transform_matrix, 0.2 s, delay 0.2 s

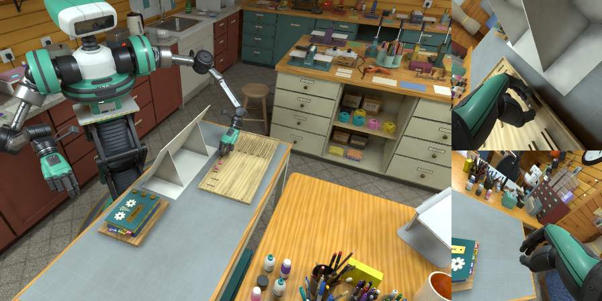R 551 -234 278, 25 3 -97, 95 17 25, 4, tips 15 37 124, 23 56 126, 6 56 126, -10 40 66, -21 39 60. L 354 480 31, 0 1 -100, -35 94 1, 25, tips 15 -27 124, 24 -67 125, 7 -67 125, -10 -40 66, -21 -39 59. Base. Camera 1383 -160 977, -67 41 -61, 52 86 1
right matrix: -0.173 0.952 0.253 0.551 0.985 0.172 0.025 -0.234 -0.019 0.253 -0.967 0.278; gripper: 0.004; thumb: 0.015 0.037 0.124; index: 0.023 0.056 0.126; middle: 0.006 0.056 0.126; ring: -0.010 0.040 0.066; little: -0.021 0.039 0.060
left matrix: -0.937 -0.348 -0.002 0.354 -0.348 0.937 0.015 0.480 -0.004 0.014 -1.000 0.031; gripper: 0.025; thumb: 0.015 -0.027 0.124; index: 0.024 -0.067 0.125; middle: 0.007 -0.067 0.125; ring: -0.010 -0.040 0.066; little: -0.021 -0.039 0.059
base: 0.000 0.000 0.000

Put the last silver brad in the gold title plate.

right matrix: -0.173 0.952 0.253 0.551 0.985 0.172 0.026 -0.234 -0.019 0.253 -0.967 0.278; thumb: 0.015 0.037 0.125; index: 0.023 0.055 0.125; middle: 0.006 0.055 0.126; ring: -0.010 0.041 0.066
left matrix: -0.937 -0.348 -0.001 0.354 -0.348 0.937 0.016 0.480 -0.005 0.015 -1.000 0.026; gripper: 0.026; middle: 0.006 -0.067 0.126; little: -0.022 -0.039 0.059
